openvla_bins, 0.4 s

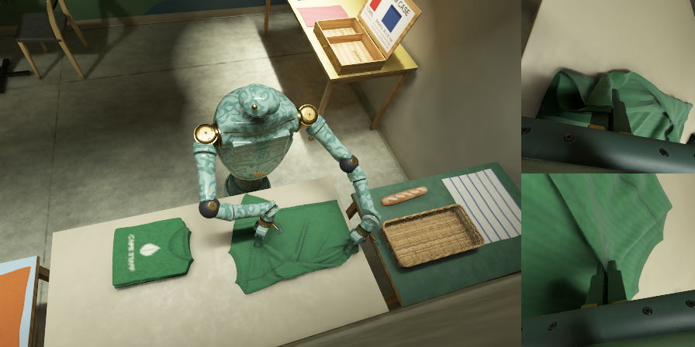R -11 348 1471, -27 87 41, -29 33 -90, 3. L 444 394 1509, -43 83 37, -69 -4 -72, 3. Base. Camera 2293, 8 -51 -86

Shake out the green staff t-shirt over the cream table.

133 131 127 129 123 120 8 134 117 135 128 122 121 7 127 140 119
